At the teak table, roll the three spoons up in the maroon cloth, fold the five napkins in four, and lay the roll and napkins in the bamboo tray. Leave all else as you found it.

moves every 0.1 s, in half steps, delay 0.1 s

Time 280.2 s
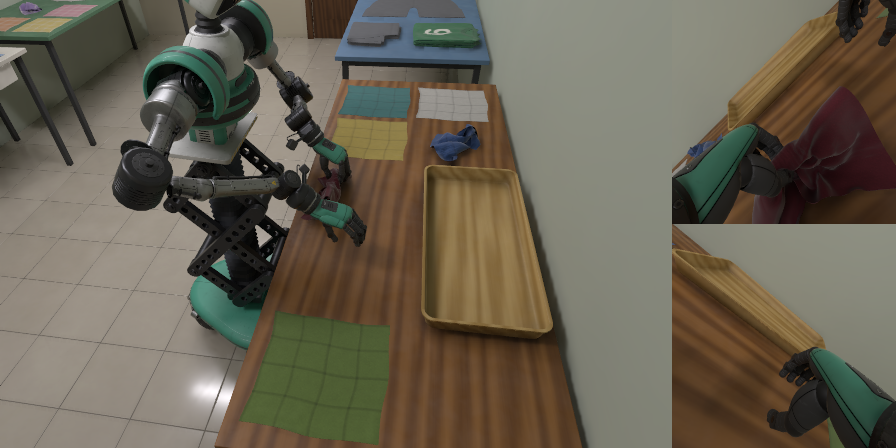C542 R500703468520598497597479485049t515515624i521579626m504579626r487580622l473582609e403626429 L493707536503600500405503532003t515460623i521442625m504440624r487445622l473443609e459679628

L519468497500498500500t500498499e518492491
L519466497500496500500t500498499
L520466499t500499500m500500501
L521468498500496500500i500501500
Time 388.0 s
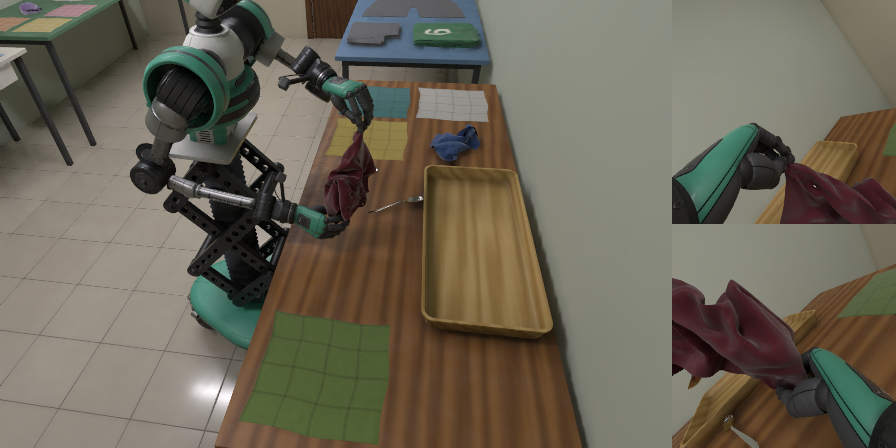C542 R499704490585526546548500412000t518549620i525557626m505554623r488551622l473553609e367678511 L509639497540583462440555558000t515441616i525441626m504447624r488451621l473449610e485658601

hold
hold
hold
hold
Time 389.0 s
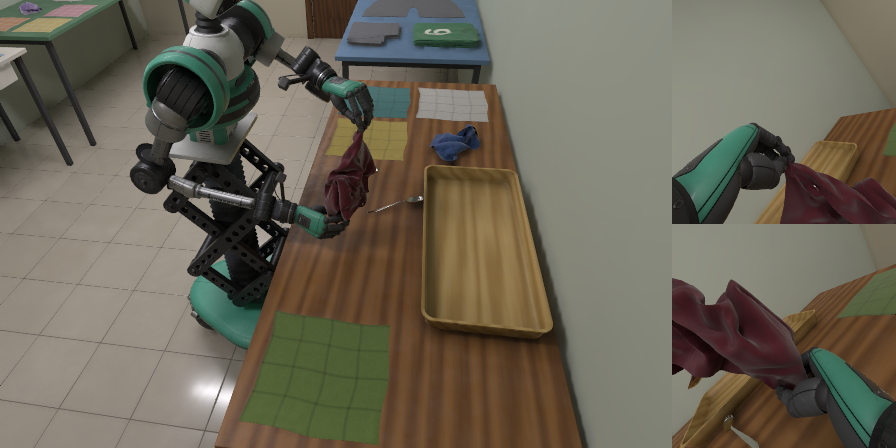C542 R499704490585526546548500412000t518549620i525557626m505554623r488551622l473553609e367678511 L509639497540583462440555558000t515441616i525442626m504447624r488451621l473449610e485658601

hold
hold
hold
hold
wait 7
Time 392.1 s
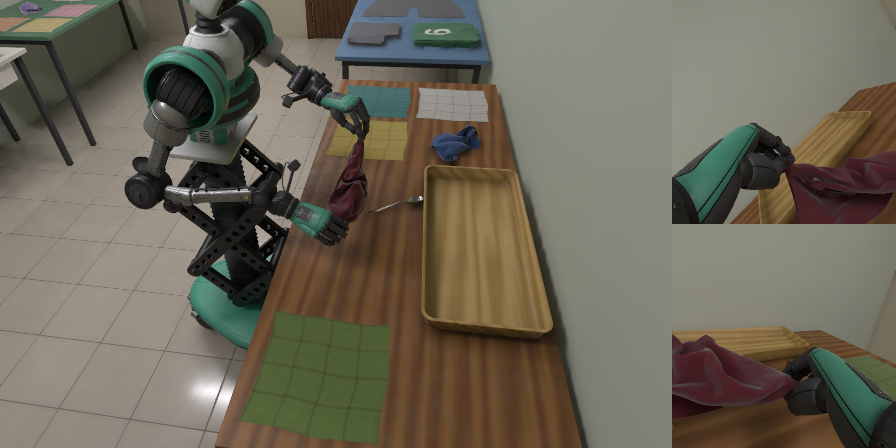C542 R497700471561577519563467430000t515554618i525554625m504554624r488549622l473552609e368679495 L510659518544585472428553545000t515441616i525442626m504447624r488451621l473449610e476668619

R496482484469480501500e485478438 L496550522503486501500
R497480481467478501500e486472430 L495552521501486502500
R497480481467476501500e488466425 L495554521501486502500
R496478484467474501500 L494556523501486502500
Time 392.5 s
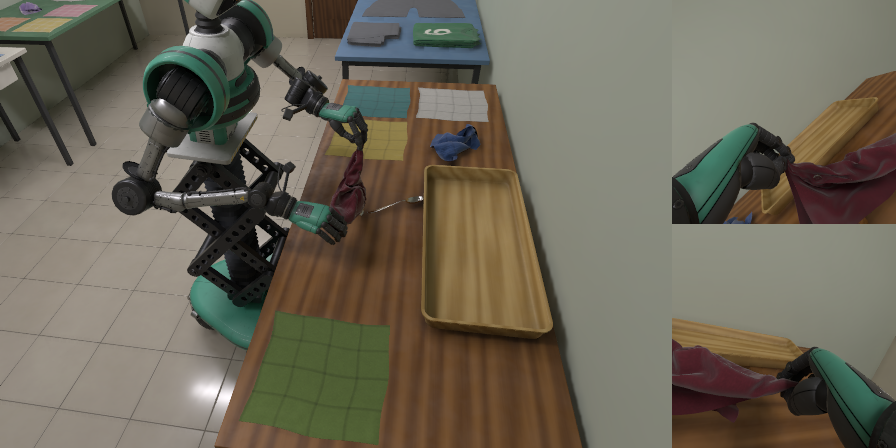C542 R496697467558581510572454448000t515555618i525554625m504554624r488549622l473552609e366675483 L509669522546586477423551539000t515440616i525442626m504447624r488451621l473449610e472671622

R496478484469476501500 L495556521501486502500
R497476486469476501500 L494554519501486502500
R497478486470478500500 L496550518500488500500
R498480488473478500500 L496546518502488499500
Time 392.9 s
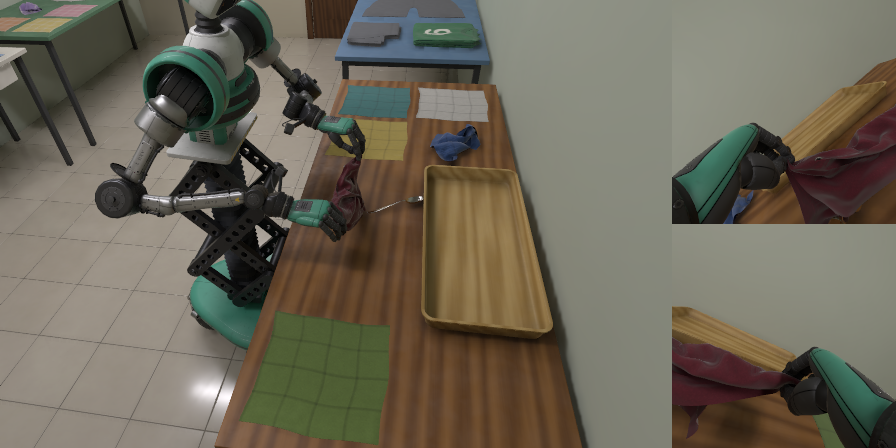C542 R495692464557582502580446473000t515555618i525553625m504554624r488549622l473552609e364667469 L508680526547587482419550531000t515440616i525442626m504447624r488451621l473449610e467675625

R497484490478482500500 L497538515503490501500e489506508
R499486494482484500500 L497532511501492502500e493504504
R500490496488490499500 L499524507500494500500
R500492496491494500500 L498516505500496500500
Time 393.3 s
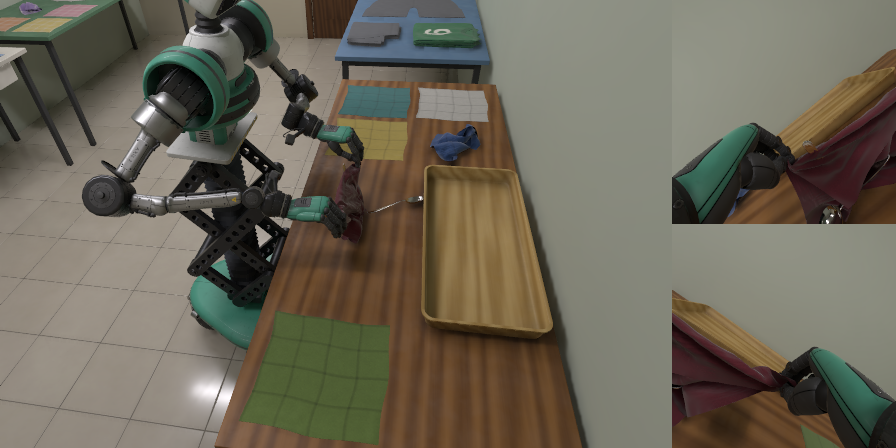C542 R495689463557582497582443491000t515555618i525553625m504555624r488549622l473552609e364659459 L507687529548587485417550526000t515440616i525442626m504447624r488451621l473449610e464676627

Rt505520488
hold
hold
R500500500
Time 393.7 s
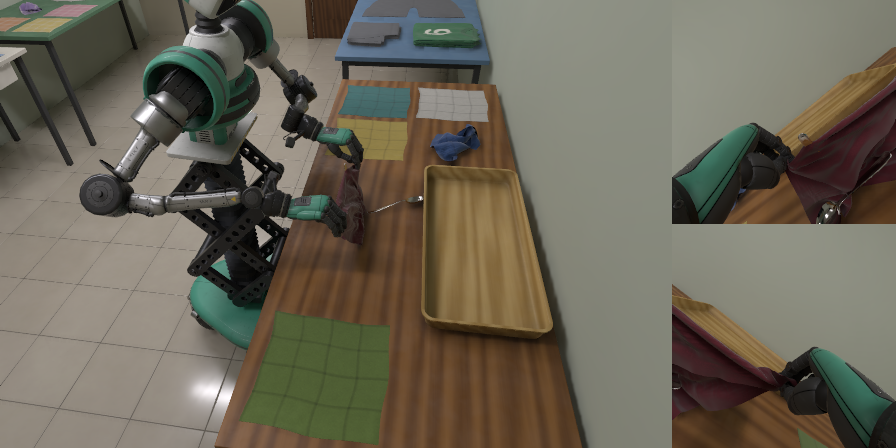C542 R495689462557582496582443494000t515555618i525554625m504555625r488549622l473552609e364657457 L507689530548587486417550525000t515440616i525442626m504448624r488451621l473449610e463677627

hold
hold
hold
hold
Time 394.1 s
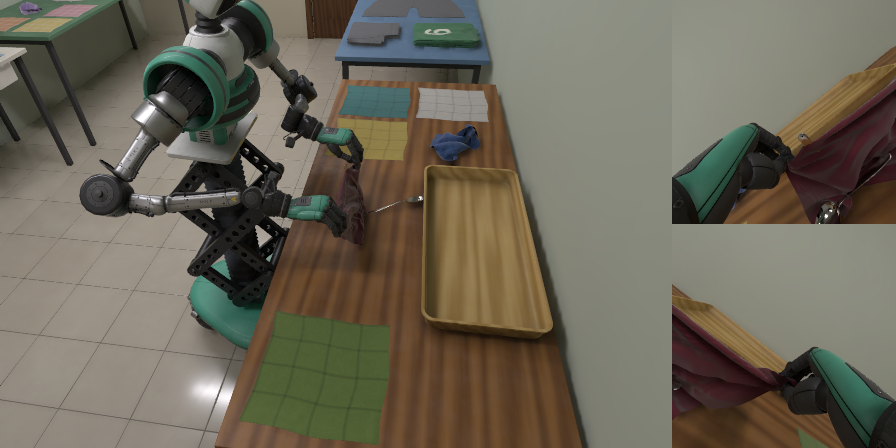C542 R495689462557582496582443494000t515555618i525554625m504555625r488549622l473552609e364657457 L507689530548587486417550525000t515440616i525442626m504448624r488451621l473449610e463677627

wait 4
R500496500 L500496500
R500494500 L500492500
R500488500 L501486502
R502484499 L501482502
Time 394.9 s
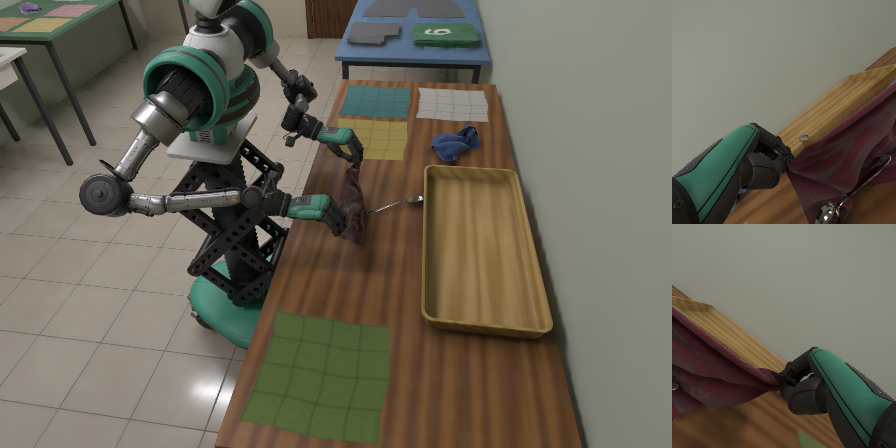C542 R495688462557582496582443494000t515555618i525554625m504555625r488549622l473552609e364657457 L507688530548587486417550526000t515440616i525442626m504448624r488451621l473449610e463677627

R502478499 L501476502
R502476499 L503470501
R502472499 L503468501
R502470499 L503466501
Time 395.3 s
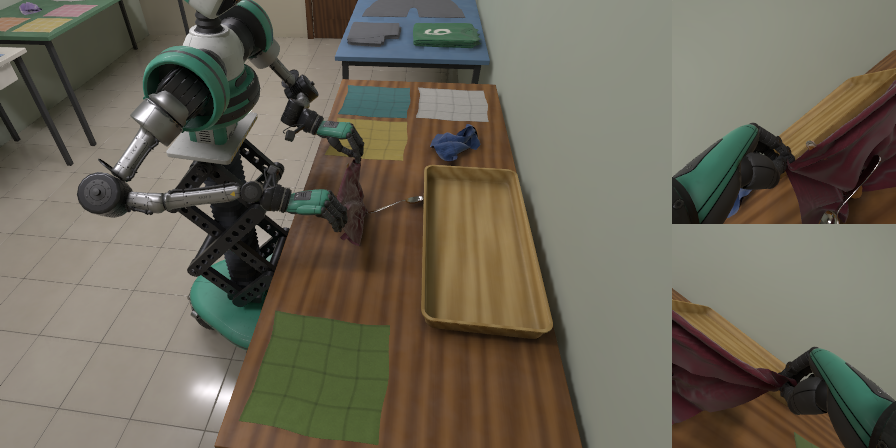C542 R496684462557582496582443494000t515555618i525554625m504555625r488549622l473552609e364655455 L508683530548587486417550526000t515440616i525442626m504448624r488451621l473449610e464677627

R502470499 L504464503
R502470499 L504464503
R502470499 L502466504e515492494
R502474499 L501468502e515490494
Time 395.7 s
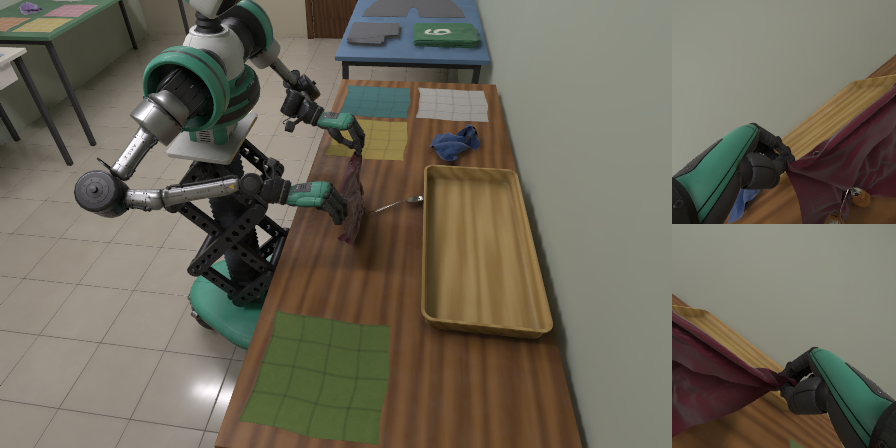C542 R496678462557582496582443494000t515555618i525554625m504555625r488549622l473552609e365652453 L508676530548587486417550526000t515440616i525442626m504448624r488451621l473449610e466676625

R502476499 L501472502
R502480499 L503476501
R500484500 L501484502
R500490500 L501488502
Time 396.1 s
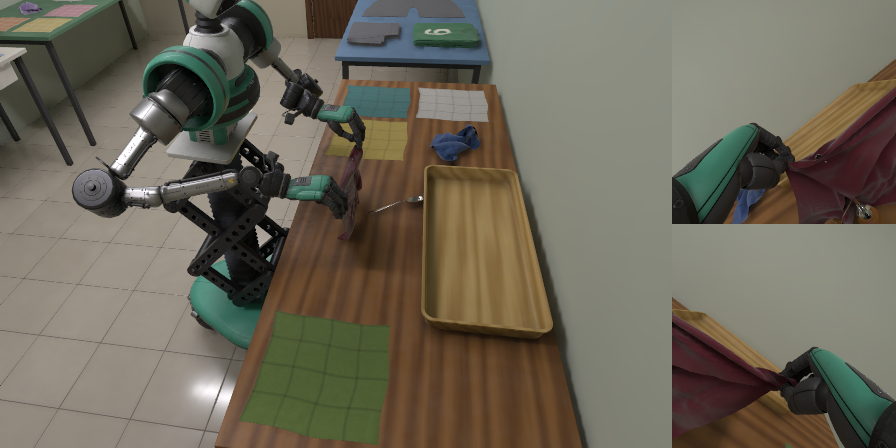C542 R496673462557582496582443494000t515555618i525554625m504555625r488549622l473552609e365650451 L509671531548587486417550526000t515440616i525442626m504448624r488451621l473449610e468674624

R500494500
hold
hold
hold
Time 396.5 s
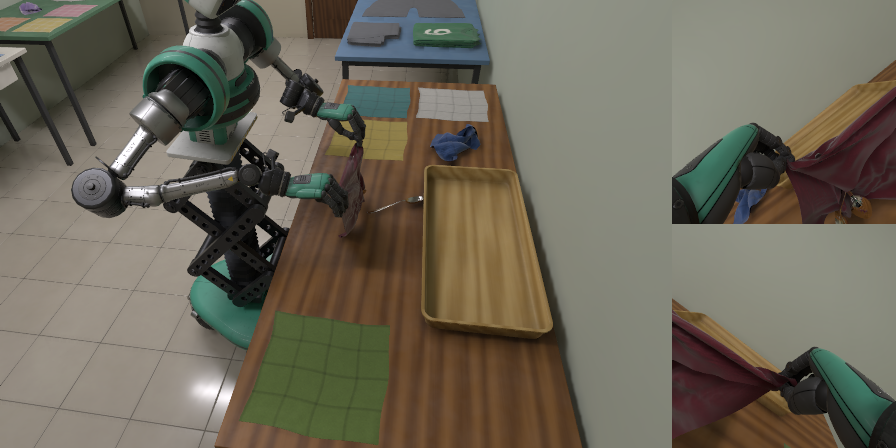C542 R496672462557582496582443494000t515555618i525554625m504555625r488549622l473552609e365650450 L509670531548587486417550526000t515440616i525442626m504448624r488451621l473449610e468674623

hold
hold
hold
hold
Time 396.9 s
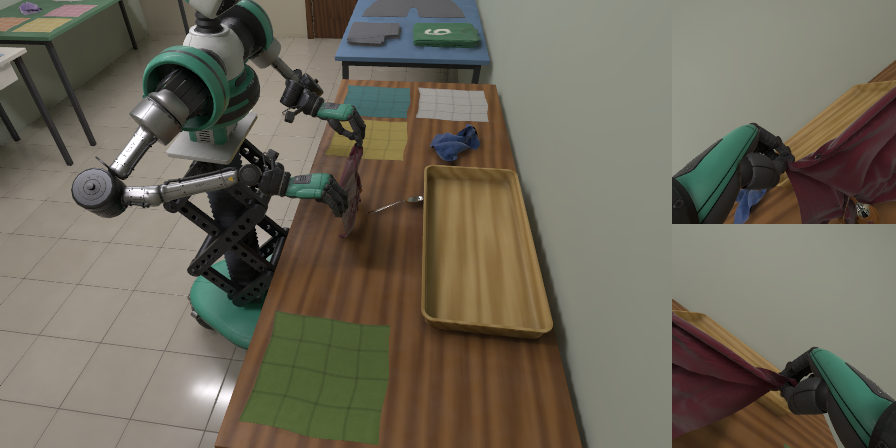C542 R496672462557582496582443494000t515555618i525554625m504555625r488549622l473552609e365650450 L509670531548587486417550526000t515440616i525442626m504448624r488451621l473449610e468674623

hold
hold
hold
hold
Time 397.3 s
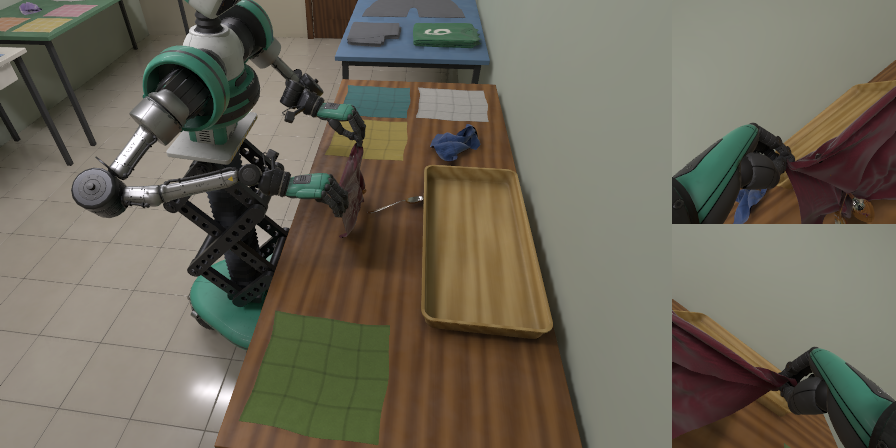C542 R496672462557582496582443494000t515555618i525554625m504555625r488549622l473552609e365650450 L509670531548587486417550526000t515440616i525442626m504448624r488451621l473449610e468674623

hold
hold
hold
hold
